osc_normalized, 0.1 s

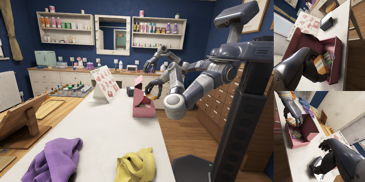R 568 -128 1059, 9 7 -99, 42 90 10, 73, tips 15 2 124, 21 90 125, 4 91 125, -12 91 122, -27 91 108. L 441 133 942, 11 21 -97, -94 35 -3, 73, tips 15 -6 125, 21 -95 127, 4 -95 125, -12 -91 122, -27 -92 108. Base. Camera 193 953 1251, 40 -86 -32, -90 -43 5

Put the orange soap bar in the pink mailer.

[0.042, 0.089, 0.030, -0.006, 0.004, 0.007, -0.52, 0.000, 0.000, 0.000, 0.000, 0.000, 0.000, 0.000, 0.000, 0.000, 0.000, 0.000, 0.000, 0.000, 0.000, 0.000, 0.101, -0.031, -0.072, 0.008, 0.013, -0.054, -0.22, 0.000, 0.000, 0.000, 0.000, 0.000, 0.000, 0.000, 0.000, 0.000, 0.000, 0.000, 0.000, 0.000, 0.000, 0.000, 0.000, 0.000, 0.000]
